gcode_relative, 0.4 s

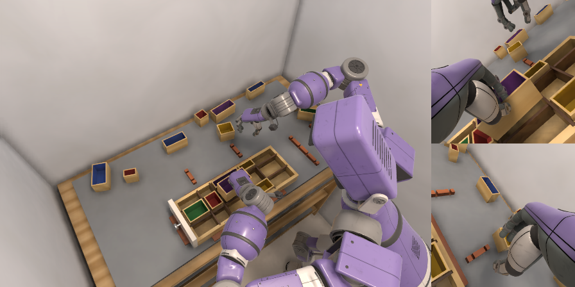R 495 -218 184, 0 0 -100, 100 0 0, 42, tips 12 23 124, 21 79 125, 4 80 125, -10 40 66. L 437 3 140, 14 -13 -98, -73 66 -19, 0, tips 17 -43 121, 21 -59 124, 4 -55 122, -10 -40 66. Base. Camera 299 485 1104, 26 -52 -81, -90 -44 0

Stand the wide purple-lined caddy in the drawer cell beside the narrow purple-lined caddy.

T1 G91 G1 X0.0 Y0.0 Z0.0 A0.0 B0.0 C0.0 S42.0
T2 G91 G1 X0.0 Y1.3 Z-8.8 A-2.4 B-3.0 C-2.0 S0.0
